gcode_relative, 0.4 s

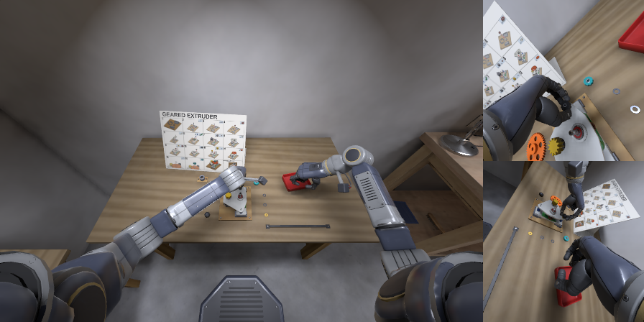R 480 -250 127, 0 1 -100, 33 94 1, 11, tips 17 28 106, 17 66 108, 7 44 74, -10 40 66, -22 39 60. L 526 2 72, 0 -1 -100, -100 10 0, 17, tips 14 -30 124, 24 -61 126, 6 -62 125, -10 -41 57, -22 -41 52. Base. Head 0 50. Camera 111 -1 733, 64 0 -77, 0 -100 0

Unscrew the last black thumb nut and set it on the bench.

T1 G91 G1 X0.1 Y-0.4 Z-0.2 A0.0 B0.0 C0.0 S11.2
T2 G91 G1 X-2.2 Y-0.3 Z-1.5 A-0.1 B-0.2 C47.0 S1.8
T2 M100 (little) -0.3 -1.0 -0.8
